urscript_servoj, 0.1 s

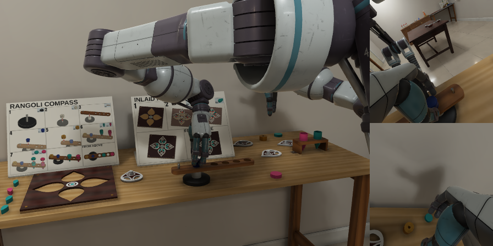R joints 76 24 -40 76 17 -88 55, 927 -242 159, -2 1 -100, 86 -51 -2, 62, tips 21 17 153, 33 99 155, 10 99 155. L joints 107 41 -108 97 110 -95 -124, 570 217 86, 0 12 -99, 100 0 0, 30, tips 22 -33 153, 34 -83 154, 8 -84 154. Torso joints 477. Base. Camera -558 493 514, 95 -20 -25, -21 -98 -2
servoj([1.3298, 0.4262, -0.6993, 1.3190, 0.2983, -1.5314, 0.9675]) # right
rq_move(121) # right
set_thumb([0.021, 0.017, 0.153]) # right
set_index([0.033, 0.099, 0.155]) # right
set_middle([0.010, 0.099, 0.155]) # right
servoj([1.8707, 0.7163, -1.8879, 1.6954, 1.9191, -1.6515, -2.1585]) # left
rq_move(190) # left
set_thumb([0.022, -0.033, 0.153]) # left
set_index([0.034, -0.083, 0.154]) # left
set_middle([0.008, -0.084, 0.154]) # left
set_torso([0.477])
set_base([0.000, 0.000, 0.0000])

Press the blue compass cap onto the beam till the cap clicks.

servoj([1.3258, 0.3400, -0.7191, 1.1631, 0.1820, -1.4863, 1.0987]) # right
rq_move(122) # right
set_index([0.034, 0.099, 0.155]) # right
rq_move(168) # left
set_thumb([0.021, -0.028, 0.153]) # left
set_index([0.034, -0.088, 0.154]) # left
set_middle([0.008, -0.088, 0.154]) # left
set_base([0.000, 0.000, 0.0002])
